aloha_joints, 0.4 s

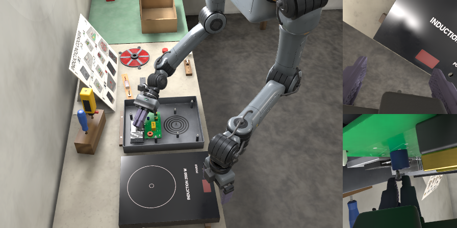R joints -3 -4 3 57 -41 -2 151, 442 -34 836, 63 65 -43, -72 70 0, 8. L joints -16 -10 32 111 -1 -93 -22, 280 400 935, 0 0 -100, 17 -98 0, 94. Torso joints 647. Base. Camera 595 902 1900, -21 -65 -73, -95 31 0
[-0.273, -0.173, 0.550, 1.940, -0.020, -1.617, -0.379, 1.00, -0.059, -0.077, 0.055, 0.994, -0.711, -0.028, 2.629, 0.09, 0.647, 0.000, 0.000, 0.000]

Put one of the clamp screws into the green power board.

[-0.274, -0.173, 0.550, 1.940, -0.020, -1.617, -0.379, 1.00, -0.013, -0.060, 0.052, 0.879, -0.739, 0.059, 2.604, 0.08, 0.647, 0.000, 0.000, 0.000]
